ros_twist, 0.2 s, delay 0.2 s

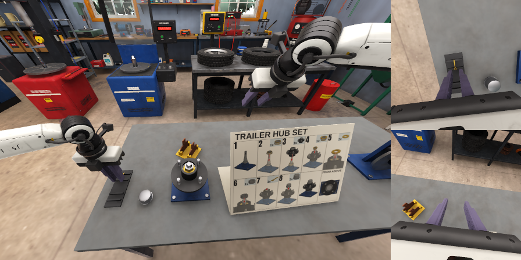R 583 -241 1082, 57 0 -82, 0 -100 0, 50. L 424 294 847, 0 -1 -100, 0 -100 1, 20. Base. Camera 153 -3 1337, 74 -3 -67, -5 -100 0

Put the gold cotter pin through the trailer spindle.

right_twist: {linear: {x: 0.000, y: 0.000, z: 0.000}, angular: {x: 0.00, y: 0.00, z: 0.00}}
right_gripper: {position: 0.050}
left_twist: {linear: {x: 0.000, y: 0.000, z: -0.015}, angular: {x: 0.00, y: 0.00, z: 0.00}}
left_gripper: {position: 0.020}
cmd_vel: {linear: {x: 0.000, y: 0.000}, angular: {z: 0.00}}
